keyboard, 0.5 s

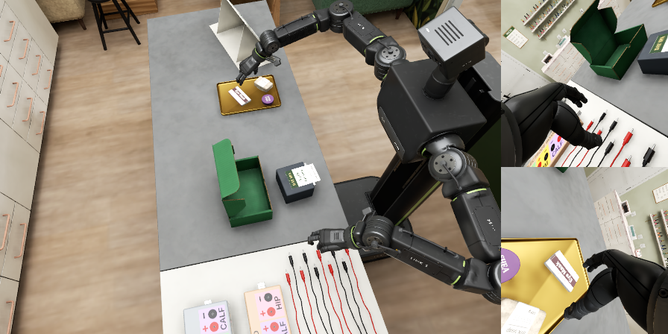R -60 1052 1073, -16 94 30, -80 5 -60, 74, tips 13 -4 104, 20 83 105, 5 83 105, -8 34 56, -18 33 50. L 181 984 299, -9 100 1, 99 9 -15, 60, tips 12 -3 104, 20 -76 105, 5 -75 105, -8 -34 56, -18 -33 50. Base. Camera 1156, -4 86 50, 100 4 0

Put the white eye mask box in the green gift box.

R> a19 f15 s11 k3 l1 x1
